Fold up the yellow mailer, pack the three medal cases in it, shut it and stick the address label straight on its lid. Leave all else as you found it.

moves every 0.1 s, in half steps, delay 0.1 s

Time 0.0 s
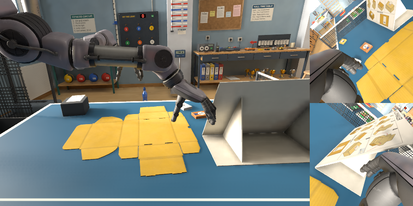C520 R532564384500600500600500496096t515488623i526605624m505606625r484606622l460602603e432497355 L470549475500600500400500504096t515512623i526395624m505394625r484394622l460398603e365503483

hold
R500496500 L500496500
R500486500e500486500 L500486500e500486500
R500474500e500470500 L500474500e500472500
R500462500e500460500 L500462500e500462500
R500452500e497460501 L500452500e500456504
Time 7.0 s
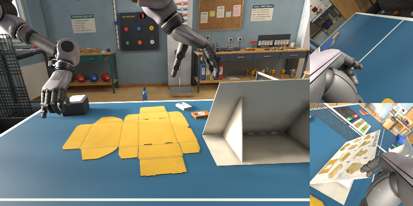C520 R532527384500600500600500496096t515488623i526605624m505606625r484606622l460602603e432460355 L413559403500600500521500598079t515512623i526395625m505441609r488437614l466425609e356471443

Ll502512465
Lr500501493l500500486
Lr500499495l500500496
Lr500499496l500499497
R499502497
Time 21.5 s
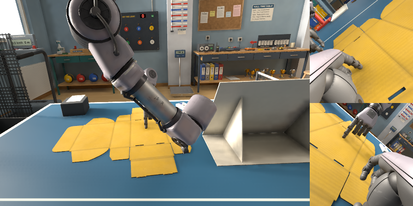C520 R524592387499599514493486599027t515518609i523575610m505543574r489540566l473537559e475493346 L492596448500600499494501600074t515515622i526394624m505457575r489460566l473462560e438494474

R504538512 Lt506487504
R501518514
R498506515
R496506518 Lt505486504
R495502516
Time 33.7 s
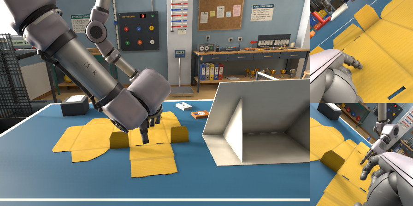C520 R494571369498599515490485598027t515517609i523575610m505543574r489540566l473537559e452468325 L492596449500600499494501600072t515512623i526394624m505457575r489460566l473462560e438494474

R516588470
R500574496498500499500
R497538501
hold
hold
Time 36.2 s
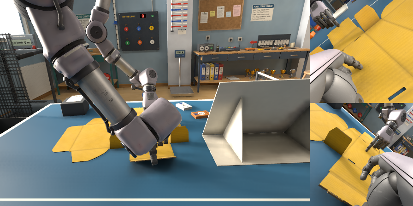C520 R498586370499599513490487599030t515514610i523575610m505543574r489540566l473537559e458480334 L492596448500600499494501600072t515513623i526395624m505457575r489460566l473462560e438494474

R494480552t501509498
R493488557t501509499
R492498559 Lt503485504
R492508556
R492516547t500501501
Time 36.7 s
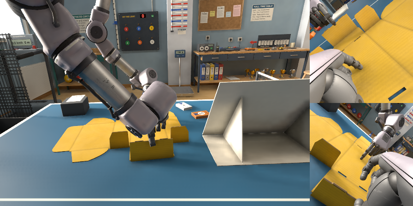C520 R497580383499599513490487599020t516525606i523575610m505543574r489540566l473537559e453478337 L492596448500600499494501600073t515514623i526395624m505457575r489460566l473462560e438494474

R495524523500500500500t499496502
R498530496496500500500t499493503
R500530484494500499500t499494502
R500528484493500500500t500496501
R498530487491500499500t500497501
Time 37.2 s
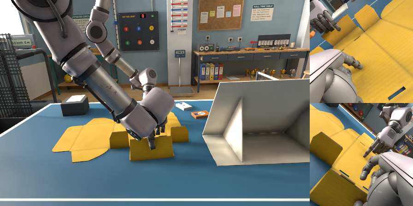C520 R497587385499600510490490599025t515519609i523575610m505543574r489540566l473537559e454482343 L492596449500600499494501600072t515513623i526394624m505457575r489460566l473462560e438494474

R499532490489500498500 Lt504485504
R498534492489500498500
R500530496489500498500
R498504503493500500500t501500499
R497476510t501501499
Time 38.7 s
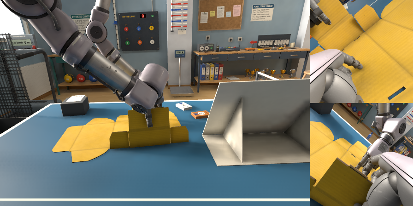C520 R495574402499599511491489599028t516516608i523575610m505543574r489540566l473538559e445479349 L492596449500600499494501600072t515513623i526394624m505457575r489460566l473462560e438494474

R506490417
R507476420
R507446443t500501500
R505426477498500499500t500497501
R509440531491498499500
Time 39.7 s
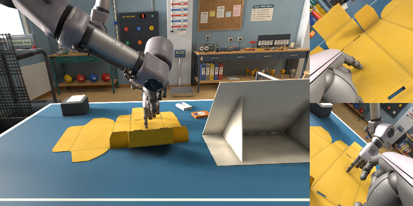C520 R499558394500600505490495599026t516518608i523575610m505543574r489540566l473538559e446472335 L492596449500600499494501600072t515512623i526394624m505457575r489460566l473462560e438494474

R495510523t500499500 L494498499t502491503i499515504
R493518550497500501500t500495502i500504502 L494476499501498498500t501493502i499513503
R491522565t500492507i501508507 L496458500500496500500t499495500i499510500
R495524562496500500500t500490511i501509510 L497448501t498495499i499506497
R496530556t499490513i500507512 L496448500498498499500t499493499i500506494
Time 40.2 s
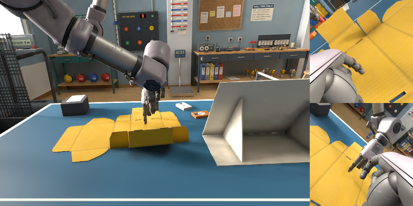C520 R498562404499600503490497599036t515512613i524582615m505543574r489540566l473538559e443476345 L491590449500600500492500600056t516504625i524409626m505457575r489460566l473462560e434492473

R496534553497500501500t500491508i501507508 L490452505498498499500t500491496i500508491
R495542544498500499500t500491504i501509504 L484458511497498501500t500490491i499508488
R497550531498500499500t500489501i501512501 L479466515497498501500t500490487i499509489
R497556520t500490500i501510500 L471478524496500500500t500490488i500504494
R501558514498500499500t500491499i501508499 L465488530494500499500t500496494i500503498
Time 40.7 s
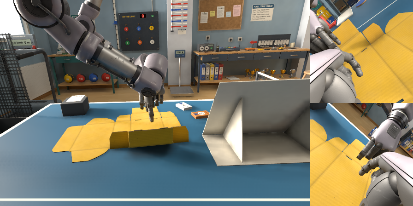C520 R497573415500600501490499600061t515495625i525599626m505543574r489540566l473538559e443481363 L487578451500600498491502600032t515487613i524424611m505457575r489460566l473462560e424487474

R499558509 L460496534494500499500t500496497
R499556502 L459502536496500500500t500493500i499509497m500500498r500500499l500500499
R498552499i500501500 L458506535495500501500t500500499i500501500m500500499r500501500
R500546500 L460508534493498500500t500498499i500501500r500501500
R502542501 L460508534494500499500t500502499i500496501m500500501r500500501
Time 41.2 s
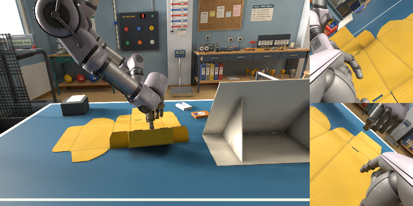C520 R497588417500600500490500600071t515488623i526605625m505543574r489540566l473538559e449487367 L477578460501600492491508599024t515481609i523428609m505457574r489460566l473462559e417483484

R500536500 L459510533496500500500r500499500
R498526499 L461512533496500500500
R500518500 L460516532496500500500i500499500
R500516500 L462524524496500500500
R500514500 L466532514
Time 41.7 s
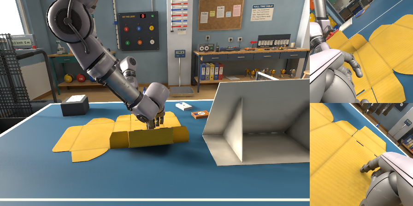C520 R497595417500600500490500600071t515488623i526605625m505543574r489540566l473538559e454490369 L466581469501599487490513599026t515482608i523425610m505457574r489460566l473462559e414480493

R501514498 L468536506
R500518500 L471536506
L482524503500500500500
R499518497i500499500
hold
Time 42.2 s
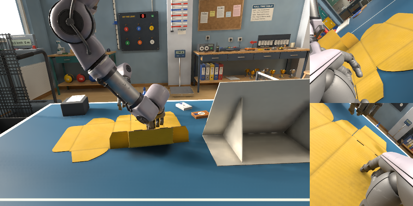C520 R497596417500600500490500600073t515487623i526606624m505543574r489540566l473538559e455490369 L459589470501599486490514599026t515482608i523425610m505457574r489460566l473462559e415481493

Ri500499501
Rt501502501
hold
Ri500498501 L501516498
L500538496
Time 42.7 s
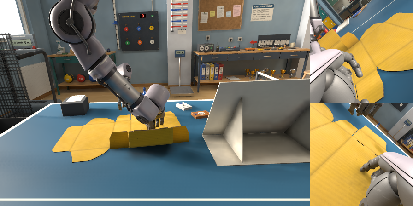C520 R497596417500600501490499600073t515487623i526606624m505543574r489540566l473538559e455490369 L459589470501599486490514599026t515482608i523425610m505457574r489460566l473462559e415481493

Rt501502501i500497501 L501550494
L499550495
L501534491
Rt501503501 L501514487
Ri500497501 L500506481
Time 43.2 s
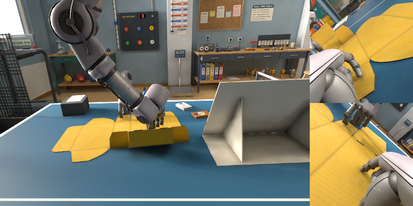C520 R497596417500600501490499600073t515486622i526605624m505543574r489540566l473538559e455490369 L459599469501599487490513599026t516482607i523425610m505457574r489460566l473462559e423487491

Ri500497501 L502506478t499500502
L500500484
L500492488t499500502
Rt501505502 L501478491496500500500
L502462492494500499500t500497500
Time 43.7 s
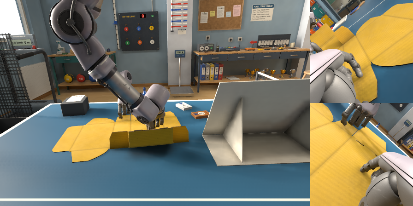C520 R497596417499600501490499600073t515487622i526605624m505543574r489540566l473538559e455490369 L459598466501599487490513599029t515485610i523425610m505457574r489460566l473462559e422486489

Rt500505502 L501454487494500499500t500496499
R499518497 L502452478493500500500t500495499
Ri499496501 L503456469491500499500
L504462463491500499500t500493498
Rt501506502 L505470454491500499500
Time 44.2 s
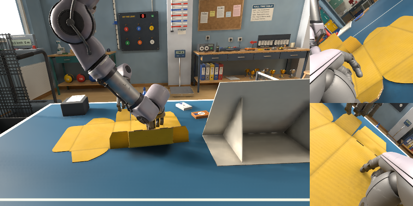C520 R497596417499600501490499600073t515486622i526605624m505543574r489540566l473538559e455490369 L460587462502598482490518598030t515486609i523425610m505457574r489460566l473462559e415482488

Ri500495501 L504476447491500499500t500492499
Rt501507502i500494501 L505488442493500500500
Rt501508502i499493502 L506500440493500500500t500494500
Ri499491503 L504510439t500498501
Ri499488503 L504518444498500499500t500503502
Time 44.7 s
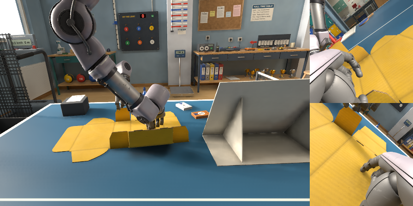C520 R497596417499600501490499600074t515486622i526606624m505543574r489540566l473538559e456490369 L461581449502597478490523597018t516474606i523425610m505457574r489460566l473462559e413479481

Rt501508503i499486504 L505524449503500499500t500505502
Ri499485504 L506528452t500504501
Rt501509503 L504532458503500499500t500504501
Rt501509503 L503536464504500500500
L502542471504500500500t500502500
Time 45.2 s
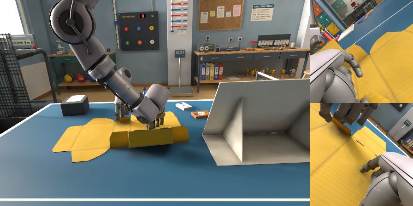C520 R497596417499600501490499600073t515486622i526605625m505543574r489540566l473538559e455490369 L462589436502598480490520597025t515481609i523425610m505457574r489460566l473462559e418482470

Rt501510503 L502546478504500500500t500502500
L501534487
hold
Rt501511503
L499504497t500500501
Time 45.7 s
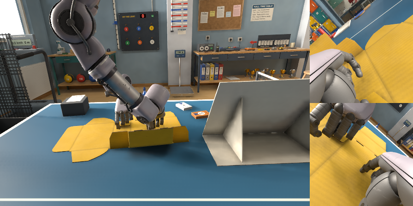C520 R497596417499600501490499600073t515486622i526604625m505543574r489540566l473538559e456490369 L463596433502599483490517598027t515483607i523425610m505457574r489460566l473462559e424485467

L500478496
Rt501512503 L500442493t500499501
L498416503
L499408521
L508416540
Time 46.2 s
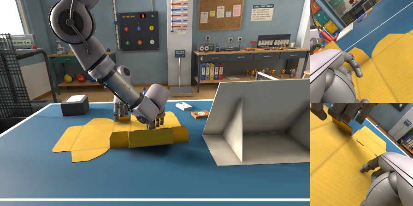C520 R497596417499600501490499600072t515487623i526605625m505543574r489540566l473538559e455490369 L463583433502598483490517598026t516482608i523425610m505457574r489460566l473462559e416480465

Rt501512503 L523424551
Rt501512504 L548450560
L571478560502500501500
Rt501513504 L584494558
L582498557
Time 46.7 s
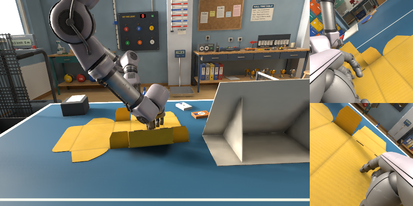C520 R497596417499600501490499600072t515487623i526605625m505543574r489540566l473538559e455490369 L474570447502599483490517598026t516482608i523425610m505457574r489460566l473462559e412478475

L582500557502500501500
L586502559
L587502558503500499500
L584502558
L581502556
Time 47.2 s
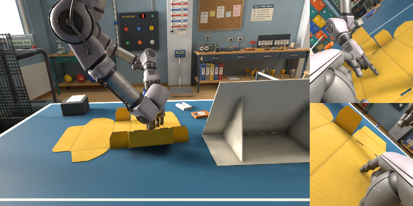C520 R497596417500600501490499600072t515488623i526605625m505543574r489540566l473538559e455490369 L497570462502599485490515598026t516482608i523425610m505457574r489460566l473462559e427489488

L582506557503500499500
L575524550
L564550541
L538574526
Rt502513503 L514588511
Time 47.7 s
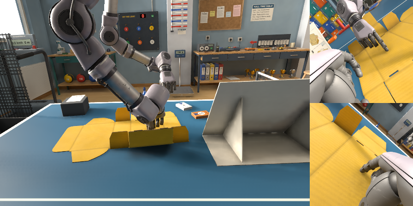C520 R497596417500600501490499600072t515488623i526605625m505543574r489540566l473538559e455490369 L516578475502599485490515598026t516482608i523425610m505457574r489460566l473462559e447496497

L500564500
L498526499
hold
L499500502502500501500
Rt501513504
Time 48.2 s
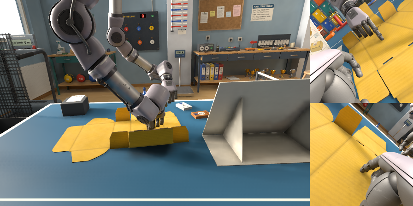C520 R497596417500600501490499600072t515487623i526605625m505543574r489540566l473538559e455490369 L517589476502599486490514598026t516482608i523425610m505457574r489460566l473462559e456498496

hold
hold
L499522497
L500544496
L503552495
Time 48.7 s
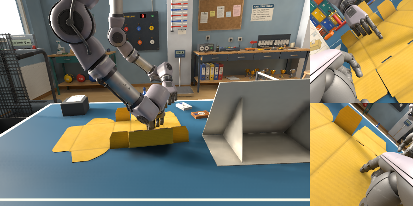C520 R497596417500600501490499600071t515488623i526605625m505543574r489540566l473538559e455490369 L517592475501599486490514599026t516482608i523425610m505457574r489460566l473462559e457499496

L501548494
L501530491
L500510488
L500506481t499501501
Ri499486503 L499506478
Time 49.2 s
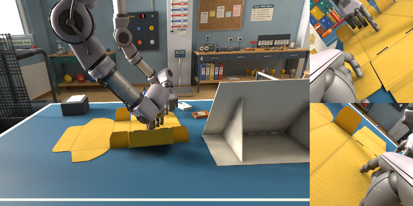C520 R497596417499600501490499600072t515487623i526604625m505543574r489540566l473538559e455490369 L517599474501599487490513599026t516482607i523425610m505457574r489460566l473462559e464499495

L498500485t499500502
L498490487
Rt502514504 L497474489496500500500t499498501
L499460490494500499500
L500454484494500499500t500495499
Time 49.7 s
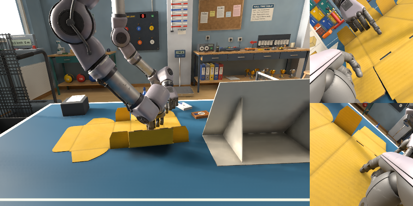C520 R497596417499600501490499600072t515487623i526604625m505543574r489540566l473538559e455490369 L517595472501599486490514599030t515486610i523425610m505457574r489460566l473462559e461500493

L502454473493500500500t500494498
Rt502515504 L503456464493500500500
Rt501515504 L504462458491500499500t501493498
L503472453491500499500t501493499
L503482448491500499500t500493499
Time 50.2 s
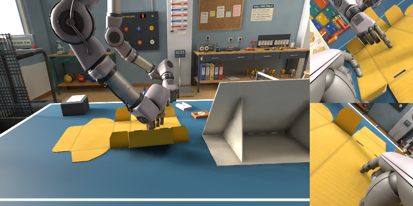C520 R497596417499600501490499600072t515487623i526604625m505543574r489540566l473538559e455490369 L518584465502598481490519598028t515484608i523425610m505457574r489460566l473462559e454499491

L502492443492500502500
L504500437493500500500t500495501
L501512440
Rt501515503 L503512448500500500500t500500501
L506520452503500499500t500501501
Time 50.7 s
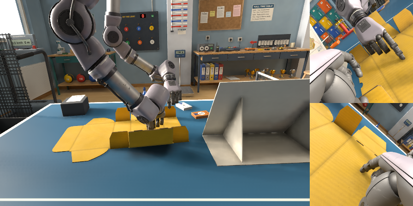C520 R497596417499600501490499600071t515488623i526605625m505543574r489540566l473538559e455490369 L519583451502597477490523597022t515478608i523425610m505457574r489460566l473462559e454499482

L505528454504500500500t500502500
L504534463504500500500t500502500
L504538467504500500500t500502500
L503544472504500500500
L502546478t500502500
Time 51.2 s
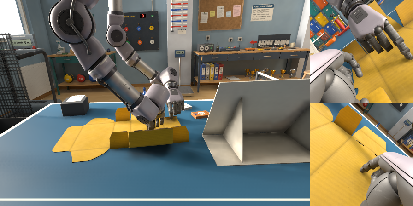C520 R497596417499600501490499600071t515488623i526605624m505543574r489540566l473538559e455490369 L520592440502598481490519598025t515481608i523425610m505457574r489460566l473462559e460499475

Rt502514504 L499528490503500499500
Lt501501500
L498506499
L498500499t500501502
L498468496
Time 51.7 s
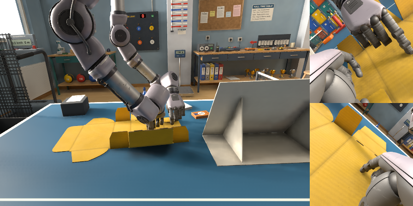C520 R497596417499600501490499600071t515488623i526605625m505543574r489540566l473538559e455490369 L521596438502599483490517598026t516482607i523425610m505457574r489460566l473462559e464499474

L498432496
L498410511
L498406529
Rt501513503 L500420554503500502500
L505436573508500502500
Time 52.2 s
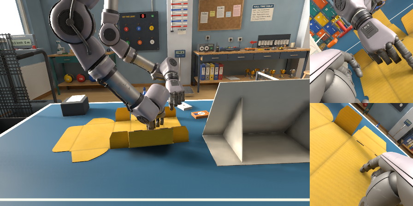C520 R497596417499600501490499600071t515488623i526605624m505543574r489540566l473538559e455490369 L521577441502599483490517598027t516483609i523425610m505457574r489460566l473462559e453498471

L513468590512500503500
Rt501513503 L517496592515500502500
L513506559
L504502524504500500500
L501500503
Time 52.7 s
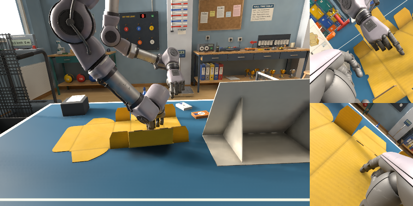C520 R497596417499600501490499600071t515488623i526605625m505543574r489540566l473538559e455490369 L523572460501600492490508599027t516483609i523425610m505457574r489460566l473462559e451498484

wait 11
Rt502512503
hold
Rt501511503
Rt501510502
hold
hold
Rt501510503
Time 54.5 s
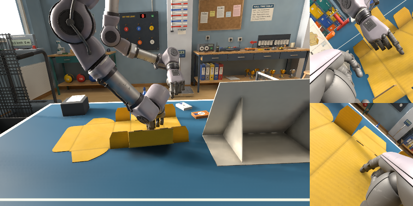C520 R497596417499600501490499600072t515487622i526604625m505543574r489540566l473538559e455490369 L523572460501600493490507599027t516483609i523425610m505457574r489460566l473462559e451498484

hold
hold
hold
L500502500t500498499
L500516500t500494499i500504500
L499532502t500494500i500505500
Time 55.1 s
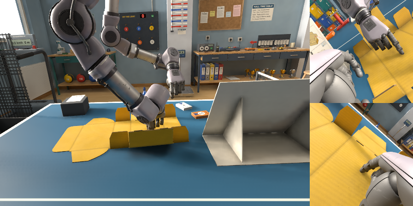C520 R497596417499600501490499600072t515487623i526604625m505543574r489540566l473538559e455490369 L523573460501600493490507599026t516482608i523425610m505457574r489460566l473462559e451498484

L499536502i500505500
Rt501509502 L499532502i500505500
L500526500t500499500i500505500
L502522501t500498500i500505500
L500518500t500498500i500505500
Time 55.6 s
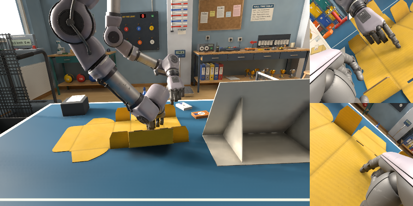C520 R497596417499600501490499600072t515487622i526604625m505543574r489540566l473538559e455490369 L523581460501600493490507599016t516476609i523434610m505457574r489460566l473462559e454499484

L500516500t500497500i500505500
L500514500t499497500i499505500
Rt501509502 L500514500t499497500i499505500
Rt501508502 Lt500496500i500505500
Lt500496500i499505500
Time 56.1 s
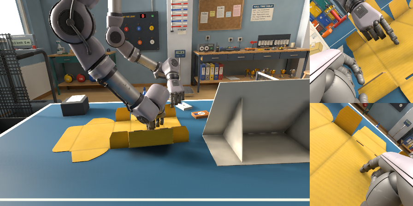C520 R497596417499600501490499600072t515487622i526604625m505543574r489540566l473538559e455490369 L523585460501600493490507599007t515471609i522442610m505457574r489460566l473462559e456499484

Lt500496500i499505500
Lt500496500i500505500
Rt501507502 Lt500495500i500504500
Lt500495500
Lt500498499
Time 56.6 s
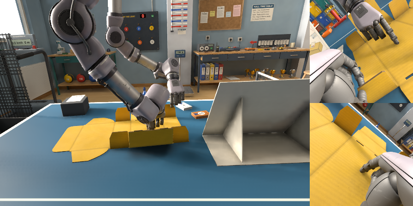C520 R497596417499600501490499600072t515487622i526604625m505543574r489540566l473538559e455490369 L523585460501600493490507599000t515465609i521449610m505457574r489460566l473462559e457499484

Lt501497497i500504497m500500499r500500499
Rt501507502 Lt501494496i499508495m500500497r500500497l500500498
Rt501506501 L497500501t501491495i499510493
L482490499500500493500i499508494m500500497r500500497l500500497
L465478495502500485500t501490495i499509494m500500497r500500497
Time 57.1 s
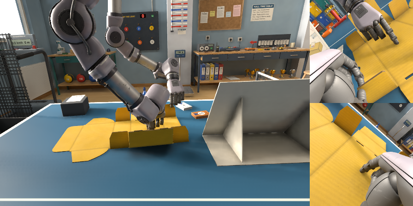C520 R497596417499600501490499600072t515487622i526604625m505543574r489540566l473538559e455490369 L523585460501600493490507599000t515464608i521450609m505457572r489460563l473462557e456499484

L453478492501502482500m500500497l500500498
L448480494501502482500t502490496m500500497r500500497l500500498
Rt500506501 L443488493501500482500
L441494492501500482500i499510493m500500497r500499497l500499498
L440502491501500482500
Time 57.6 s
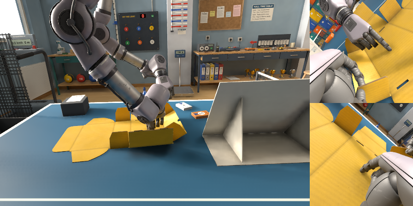C520 R497596417499600501490499600072t515487622i526604625m505543574r489540566l473538559e455490369 L512580459518598495491507599000t514464608i521450610m505456567r489460559l473462554e439495482

L441510492501502482500m500500497r500499498l500499498
L442518491501502482500
L447522491503502483500
L464516494502500489500m500499499r500499499l500499499
L483508497
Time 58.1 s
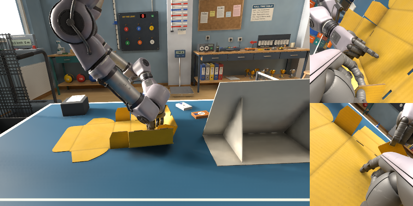C520 R497596417499600501490499600073t515486622i526604625m505543574r489540566l473538559e455490369 L500582457534594497492506600000t515464608i521450610m505456564r488458556l473461552e425488478

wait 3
Lt502494498i500507496
Lt500499499i500501499
Lt500501500i500499500
Rt500506502
Lt500501500i500499500
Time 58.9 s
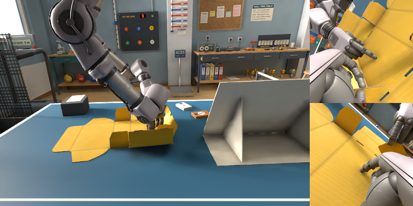C520 R497596417499600501490499600073t515486622i526604625m505543574r489540566l473538559e455490369 L499583457534594496492507599000t514465608i521449610m505455563r488457556l472460551e424488478

Lt501504500i501494500m500501504r500501504l500501503
Rt500506501 Lt501507500i501490500m500500506r500502506l500501504
Lt500509502i501488500m500500506r500502507l500501505
Lt500510500i501489499m500500506r500501505l500501505
Lt500510500i501489499m500501505r500500504l500501504
